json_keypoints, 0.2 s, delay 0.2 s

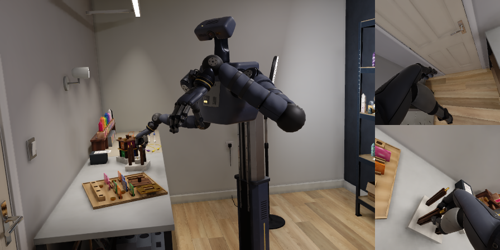R 167 -709 138, 3 -4 -100, 78 -62 5, 0, tips 15 38 122, 16 60 125, 6 45 63, -10 43 56, -22 41 51. L 456 324 435, 0 0 -100, -100 0 0, 96, tips 15 12 123, 21 -106 124, 4 -106 125, -13 -107 122, -28 -104 102. Base. Camera 1071 1307 625, -52 -84 -16, -84 54 -6
{"right": {"points": [162.6, -703.9, 258.1, 158.9, -702.8, 137.8, 174.5, -715.2, 138.8], "thumb": [15.2, 38.4, 122.4], "index": [15.6, 60.4, 124.8], "middle": [6.4, 45.3, 62.7], "ring": [-9.9, 42.9, 56.0], "little": [-21.7, 41.3, 51.2]}, "left": {"points": [456.4, 324.0, 554.9, 398.1, 323.7, 435.1, 514.1, 323.9, 434.8], "thumb": [15.0, 12.0, 123.1], "index": [21.1, -105.7, 124.2], "middle": [4.0, -106.2, 125.3], "ring": [-12.6, -106.9, 121.5], "little": [-28.2, -104.4, 102.2]}, "base": [0.0, 0.0, 0.000]}

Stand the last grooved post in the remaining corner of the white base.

{"right": {"points": [162.7, -706.3, 249.7, 156.8, -702.6, 129.5, 172.4, -715.1, 130.0], "thumb": [22.1, 74.6, 101.9], "index": [24.7, 20.6, 101.6], "middle": [6.3, 44.9, 63.2], "ring": [-9.9, 43.0, 55.6], "little": [-21.1, 40.6, 51.3]}, "left": {"points": [457.3, 319.3, 555.5, 398.9, 319.5, 435.7, 514.9, 319.7, 435.3]}}
